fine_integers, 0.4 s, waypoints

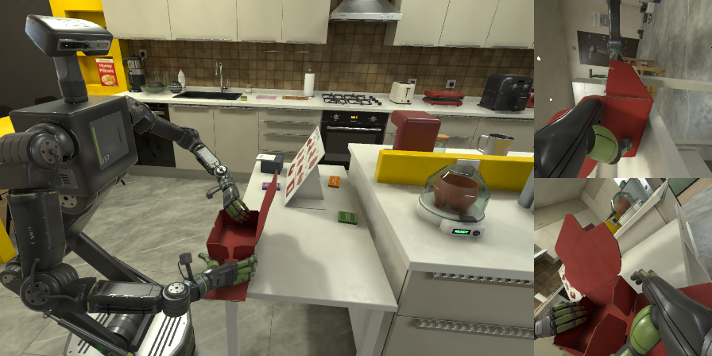R 476 -111 793, -6 98 -17, 100 5 -3, 96, tips 15 -36 106, 21 130 107, 4 130 108, -13 131 104, -30 124 84. L 491 113 777, 69 -29 -66, 15 95 -27, 5, tips 15 -37 124, 21 -56 123, 4 -57 124, -12 -58 122, -28 -61 110. Base. Camera 630 -802 1394, -5 90 -43, 100 7 2
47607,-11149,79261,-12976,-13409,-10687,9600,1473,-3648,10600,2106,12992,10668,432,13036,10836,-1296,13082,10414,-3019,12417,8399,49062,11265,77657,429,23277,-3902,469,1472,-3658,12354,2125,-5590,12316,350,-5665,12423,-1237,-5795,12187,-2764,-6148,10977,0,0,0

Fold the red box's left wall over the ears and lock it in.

47614,-11165,79108,-12985,-13314,-10641,9600,1465,-3658,10589,2099,12996,10661,437,13054,10828,-1288,13085,10407,-3070,12179,8644,49028,11217,78047,313,23053,-4529,0,1897,-6761,10815,2024,-4977,12113,492,-5074,12139,-1176,-5195,11952,-2694,-5681,10862,4,13,0
